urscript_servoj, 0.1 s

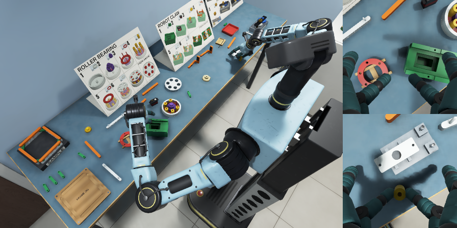R joints 10 98 -44 96 -107 36 -43, 422 -584 38, 37 -22 -91, -51 -86 0, 112, tips 19 -66 131, 19 66 131, -19 15 130, -19 -16 130. L joints 38 53 -37 111 65 -81 90, 511 215 131, 32 -26 -91, -64 -77 0, 112, tips 19 66 131, 19 -66 131, -19 -21 131, -19 21 131. Torso joints 699. Base. Camera 40 538 1030, 35 -41 -84, -76 -65 0
servoj([0.1690, 1.7071, -0.7648, 1.6755, -1.8683, 0.6227, -0.7444]) # right
rq_move(0) # right
set_thumb([0.019, -0.066, 0.131]) # right
set_index([0.019, 0.066, 0.131]) # right
set_middle([-0.019, 0.015, 0.130]) # right
set_ring([-0.019, -0.016, 0.130]) # right
servoj([0.6599, 0.9307, -0.6443, 1.9394, 1.1336, -1.4213, 1.5787]) # left
rq_move(0) # left
set_thumb([0.019, 0.066, 0.131]) # left
set_index([0.019, -0.066, 0.131]) # left
set_middle([-0.019, -0.021, 0.131]) # left
set_ring([-0.019, 0.021, 0.131]) # left
set_torso([0.699])
set_base([0.000, 0.000, 0.0000])

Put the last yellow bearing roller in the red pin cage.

servoj([0.1687, 1.7090, -0.7657, 1.6795, -1.8714, 0.6223, -0.7392]) # right
set_middle([-0.019, 0.001, 0.124]) # right
set_ring([-0.019, -0.002, 0.124]) # right
set_index([0.019, -0.065, 0.131]) # left
set_ring([-0.019, 0.022, 0.131]) # left
set_base([0.000, 0.000, 0.0003])
